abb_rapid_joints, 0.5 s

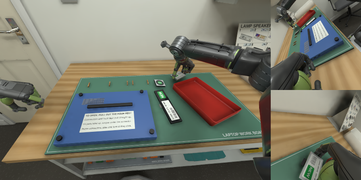R joints 104 40 -106 78 66 -91 100, 603 -333 832, 1 2 -100, 46 -89 -1, 73, tips 15 0 124, 24 89 125, 7 89 125, -10 43 56, -22 42 51. L joints 82 76 -69 94 123 -87 -63, 410 352 862, 1 0 -100, -12 99 0, 16, tips 17 -25 106, 17 -68 108, 7 -43 74, -10 -40 66, -22 -39 60. Torso joints 234. Base. Head -7 43. Camera 103 -10 1209, 72 -9 -68, -12 -99 0
T_ROB_R: MoveAbsJ [103.7,39.5,-105.9,77.5,65.7,-90.6,100.3], vmax, fine, tool0;
T_ROB_R: g_MoveTo 73.3;
T_ROB_R: Set_thumb [14.7,0.3,124.3];
T_ROB_R: Set_index [23.6,88.5,125.3];
T_ROB_R: Set_middle [6.6,88.5,125.2];
T_ROB_R: Set_ring [-10.2,43.0,55.8];
T_ROB_R: Set_little [-22.0,42.0,50.9];
T_ROB_L: MoveAbsJ [82.4,76.5,-68.9,94.2,122.6,-86.9,-62.8], vmax, fine, tool0;
T_ROB_L: g_MoveTo 15.5;
T_ROB_L: Set_thumb [17.4,-25.2,106.3];
T_ROB_L: Set_index [17.1,-68.2,107.6];
T_ROB_L: Set_middle [6.6,-43.3,73.8];
T_ROB_L: Set_ring [-9.9,-40.3,66.0];
T_ROB_L: Set_little [-21.5,-38.9,59.6];
Set_torso [234.4];
Set_base [0.0,0.0,0.0];
Set_head [-7.1,43.0];

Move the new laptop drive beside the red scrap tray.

T_ROB_R: MoveAbsJ [100.5,39.6,-106.3,77.9,63.6,-88.5,102.5], vmax, fine, tool0;
T_ROB_R: g_MoveTo 58.7;
T_ROB_R: Set_thumb [15.0,15.4,124.6];
T_ROB_R: Set_index [23.2,81.6,125.4];
T_ROB_R: Set_middle [6.4,81.0,124.3];
T_ROB_R: Set_ring [-10.6,42.4,55.5];
T_ROB_R: Set_little [-21.5,41.5,51.2];
T_ROB_L: MoveAbsJ [82.5,76.4,-68.9,94.2,122.6,-86.9,-62.7], vmax, fine, tool0;
T_ROB_L: g_MoveTo 15.6;
T_ROB_L: Set_thumb [17.1,-25.1,105.8];
T_ROB_L: Set_index [16.9,-68.7,107.5];
T_ROB_L: Set_middle [6.6,-43.2,73.3];
T_ROB_L: Set_ring [-9.9,-40.3,66.1];
T_ROB_L: Set_little [-21.0,-39.0,59.1];
